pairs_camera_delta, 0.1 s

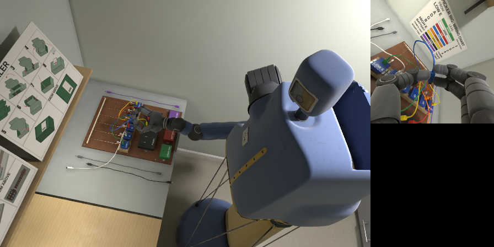R -279 -29 1597, -94 -14 33, 4 -95 -31, 5, tips 0 -15 159, 15 12 160, -15 13 161. Base. Camera 1557, 12 -54 -83

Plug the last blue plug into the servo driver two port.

position x=+40 y=+18 z=+16 rotation rx=-12.7 ry=-5.2 rz=+4.6 grip=-5 thumb thumb_x=+0 thumb_y=+5 thumb_z=-2 index index_x=+0 index_y=-4 index_z=-2 middle middle_x=+0 middle_y=-5 middle_z=-2 | base forward=+0 left=+0 turn_left=+0.0
